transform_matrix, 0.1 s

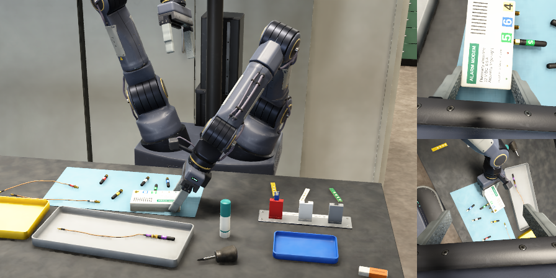R 354 -11 377, 42 25 -87, 90 -22 37, 110. L 513 15 18, 9 -49 -87, -98 -19 0, 70. Camera 1938 412 845, -89 -19 -40, -22 98 1
right matrix: 0.103 0.904 0.415 0.354 0.942 -0.222 0.250 -0.011 0.318 0.365 -0.875 0.377; gripper: 0.110
left matrix: 0.169 -0.981 0.094 0.513 -0.849 -0.193 -0.492 0.015 0.501 0.003 -0.865 0.018; gripper: 0.070

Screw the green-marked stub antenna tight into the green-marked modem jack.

left matrix: 0.169 -0.981 0.093 0.512 -0.849 -0.193 -0.493 0.015 0.501 0.004 -0.865 0.019; gripper: 0.092
